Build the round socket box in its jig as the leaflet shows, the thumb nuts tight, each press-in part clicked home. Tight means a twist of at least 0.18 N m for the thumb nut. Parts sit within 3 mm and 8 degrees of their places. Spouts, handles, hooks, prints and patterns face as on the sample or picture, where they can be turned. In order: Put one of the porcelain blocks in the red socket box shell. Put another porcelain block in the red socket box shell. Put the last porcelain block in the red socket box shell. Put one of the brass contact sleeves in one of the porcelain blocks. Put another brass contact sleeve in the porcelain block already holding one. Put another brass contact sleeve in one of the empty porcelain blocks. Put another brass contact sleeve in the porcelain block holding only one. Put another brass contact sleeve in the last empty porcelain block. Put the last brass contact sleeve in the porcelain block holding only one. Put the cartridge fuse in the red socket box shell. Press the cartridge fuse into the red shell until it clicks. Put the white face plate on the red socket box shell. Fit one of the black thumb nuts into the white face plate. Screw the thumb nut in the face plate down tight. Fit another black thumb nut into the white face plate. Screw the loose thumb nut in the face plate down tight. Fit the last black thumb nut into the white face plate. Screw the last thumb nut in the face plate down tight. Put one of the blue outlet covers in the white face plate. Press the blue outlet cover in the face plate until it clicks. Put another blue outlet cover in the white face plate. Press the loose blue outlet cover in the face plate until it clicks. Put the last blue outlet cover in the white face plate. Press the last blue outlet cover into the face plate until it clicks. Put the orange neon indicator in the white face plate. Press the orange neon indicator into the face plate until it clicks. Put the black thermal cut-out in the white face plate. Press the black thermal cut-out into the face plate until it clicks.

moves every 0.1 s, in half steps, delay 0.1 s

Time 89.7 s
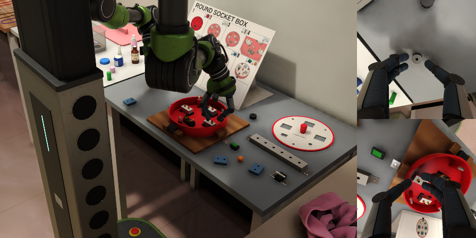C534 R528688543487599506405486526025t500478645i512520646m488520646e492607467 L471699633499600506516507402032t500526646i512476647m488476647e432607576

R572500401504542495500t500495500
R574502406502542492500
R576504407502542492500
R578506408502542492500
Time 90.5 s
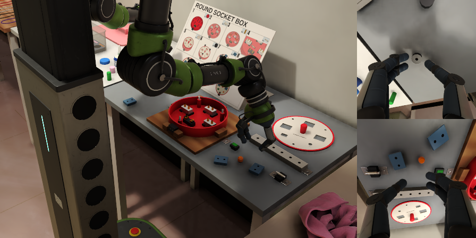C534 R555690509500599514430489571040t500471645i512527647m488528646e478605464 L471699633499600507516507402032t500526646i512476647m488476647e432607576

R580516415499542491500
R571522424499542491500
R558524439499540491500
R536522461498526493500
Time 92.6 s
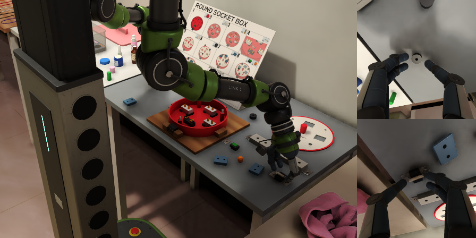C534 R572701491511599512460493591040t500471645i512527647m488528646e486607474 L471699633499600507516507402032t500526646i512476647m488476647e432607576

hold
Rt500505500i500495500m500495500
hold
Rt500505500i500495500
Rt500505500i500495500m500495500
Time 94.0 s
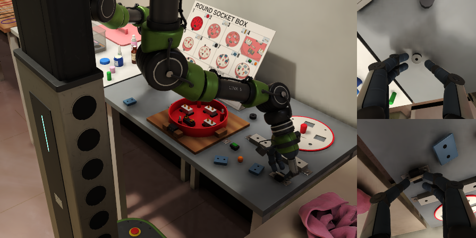C534 R572701491511599512460493591026t500478645i512522647m488519646e486607474 L471699633499600507516507402032t500526646i512476647m488476647e432607576

R499492497
R495484503
R477474520499500502500
R454468544497500503500
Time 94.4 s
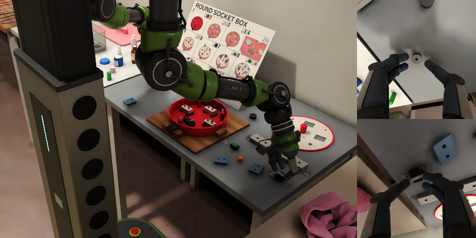C534 R572700491511599512460493591025t500478645i512522647m488519646e485607474 L471699633499600507516507402032t500526646i512476647m488476647e432607576

R433470564
R423472576497500503500
R417476582498500506500
R415480586498498506500
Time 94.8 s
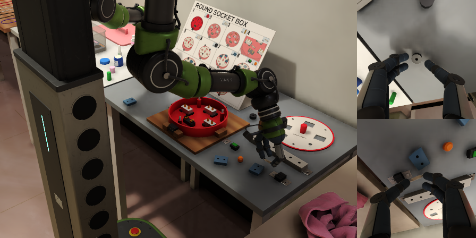C534 R562695501510599510460495591025t500478645i512522647m488519646e481607469 L471699633499600507516507402032t500526646i512476647m488476647e432607576

R413482585498498506500
R413484585498500506500
R413484585498500506500
R413486585500500506500
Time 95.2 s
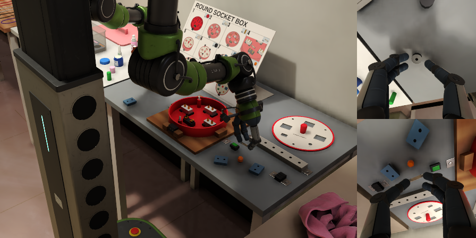C534 R547692517507599508460495591025t500478645i512522647m488519646e485606465 L471699633499600507516507402032t500526646i512476647m488476647e432607576

R413488587499498508500
R413488587
R413488587498500508500
R411492587
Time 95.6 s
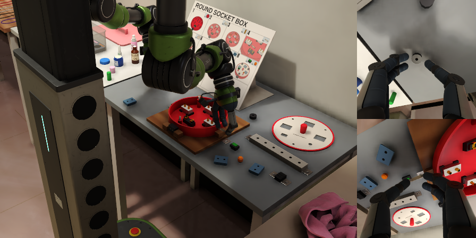C534 R531689533504600507459495591025t500478645i512522647m488519646e491607468 L471699633499600507516507402032t500526646i512476647m488476647e432607576

R413494587498500508500
R414498584
R423502576498498508500
R438508562
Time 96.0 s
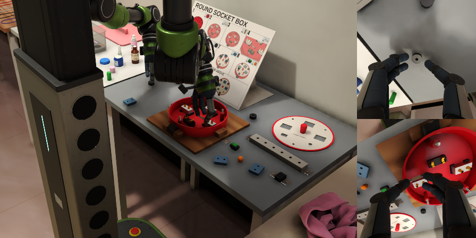C534 R516688548501600505459496591025t500478645i512522647m488519646e495608479 L471699633499600507516507402032t500526646i512476647m488476647e432607576

R462510538498500506500
R482510515
hold
hold
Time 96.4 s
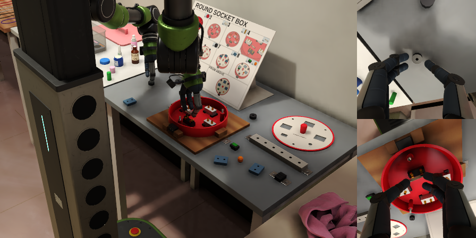C534 R507690557498600503459496591025t500478645i512522647m488519646e496607489 L471699633499600506516507402032t500526646i512476647m488476647e432607576

hold
hold
hold
hold
hold
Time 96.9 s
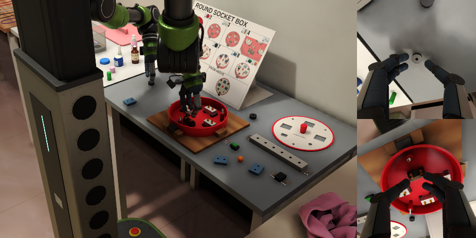C534 R507690557498600504459496591025t500478645i512522647m488519646e496607489 L471699633499600506516507402032t500526646i512476647m488476647e432607576

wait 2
R501504498502504501500
R500510500502508501500
R500512500502508501500
R501512498
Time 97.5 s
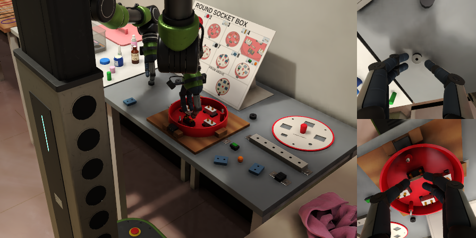C534 R508691557498600505462495592025t500478645i512522647m488519646e496607489 L471699633499600506516507402032t500526646i512476647m488476647e432607576

R501510498
R501510498
R499510497
R499510497
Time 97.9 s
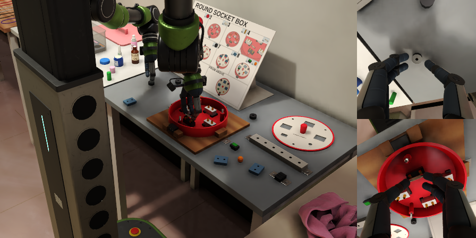C534 R508694557498600505463495593025t500478645i512522647m488519646e496607490 L471699633499600506516507402032t500526646i512476647m488476647e432607576

hold
hold
hold
Rt500502499i500496499
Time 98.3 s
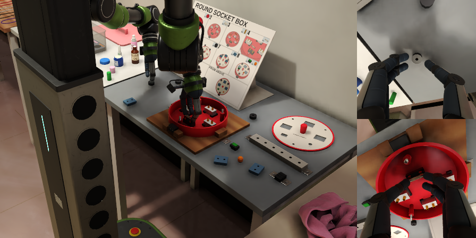C534 R508695557498600505463495593025t500478645i512522647m488519646e496607490 L471699633499600506516507402032t500526646i512476647m488476647e432607576

Rt500501500i500499500
Rt500499500i500501500m500501500
Rt500498500i500502500m500503500
Rt500497500i500503500m500504500
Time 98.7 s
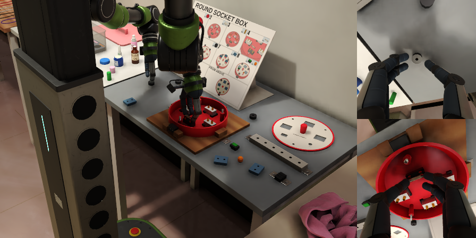C534 R508695557498600505463495593027t500477645i512523647m488519646e496607490 L471699633499600506516507402032t500526646i512476647m488476647e432607576

Rt500497500i500503500m500504500
Rm500504500
hold
R499496497t500499500
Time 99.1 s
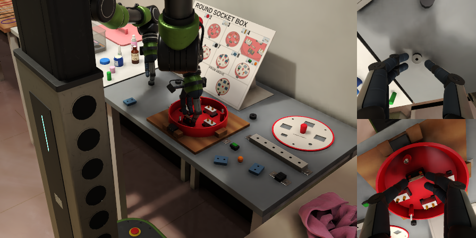C534 R508695557498600505463495593034t500474645i512526647m488524646e496607490 L471699633499600506516507402032t500526646i512476647m488476647e432607576

R499484497m500502500
R498472499t500504500i500495499m500497500
R492474504504500501500t500505500i500494499
R486486512510500503500i500494500m500496501
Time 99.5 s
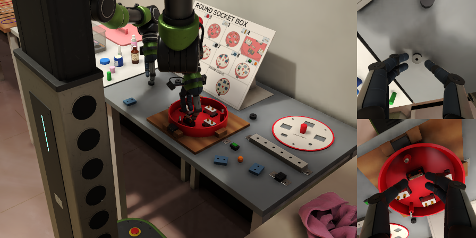C534 R507692557498600505463494593032t500475645i512524647m488524646e496607489 L471699633499600506516507402032t500526646i512476647m488476647e432607576

R482496517511500504500t500505500i500495500m500496501
R482498517511500504500m500496500
R487500513510500503500t500503499i500498499m500498499
R494502504t500500501i500499500m500499500
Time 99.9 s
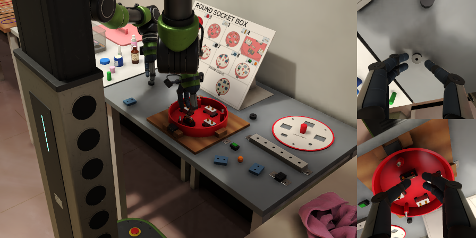C534 R504691561496599511463488592022t500481645i512519647m488519647e495607488 L471699633499600506516507402032t500526646i512476647m488476647e432607576

R498504499t500500501m500499500
R501506498
R501510498
R501512498t500500499
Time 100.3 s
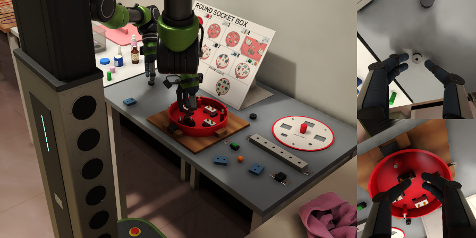C534 R504692561495599513463486592021t500481646i512518647m488518646e495607488 L471699633499600506516507402032t500526646i512476647m488476647e432607576

R499514497
R499518496
R499520496
R499520496
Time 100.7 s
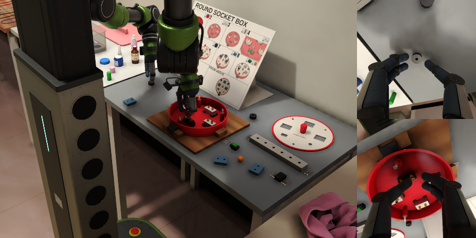C534 R504694561495599513463486592018t500483644i512518647m488518646e495607489 L471699633499600507516507402032t500526646i512476647m488476647e432607576

R499518497t500496502
hold
R499514497t500493504
Rt500492505
Rt500491505
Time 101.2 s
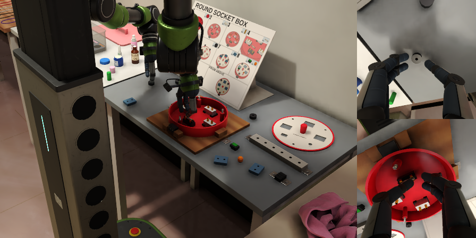C534 R504694561495599513463486592015t500486642i512518647m488518646e496607489 L471699633499600507516507402032t500526646i512476647m488476647e432607576

hold
R499514496t500488505
R499508496t500487505
R499502497t500487505
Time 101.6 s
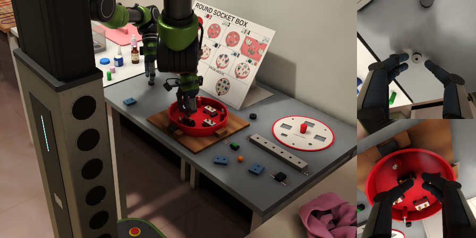C534 R504694561495599513463486592016t500486644i512518647m488518646e496607489 L471699633499600507516507402032t500526646i512476647m488476647e432607576

R499498496t500486505
R500492494
R500482494t500488503
R506474494500498500500
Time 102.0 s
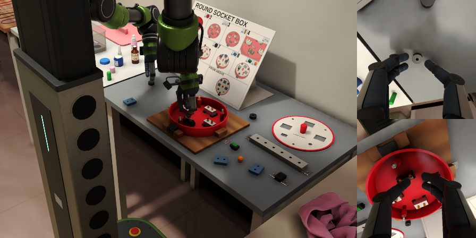C534 R504692562495599513463486592025t500476648i512518647m488518646e495607489 L471699633499600506516507402032t500526646i512476647m488476647e432607576

R536468493500484500500t500501499
R573472488500470500500t500504497i500503500m500503500
R606480484498460499500i500504500m500504500
R621488483499456497500t500502498i500504500m500504500
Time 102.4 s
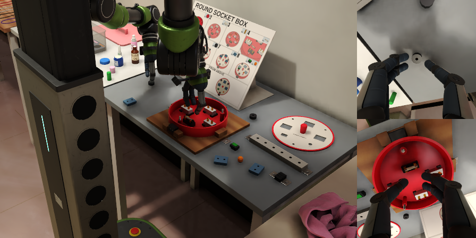C534 R512688560493599512453486587028t500475647i512519647m488519646e496607486 L471699633499600506516507402032t500526646i512476647m488476647e432607576

R628492482499454497500
R628494482499454497500
R630496483499454496500
R628500481499456496500
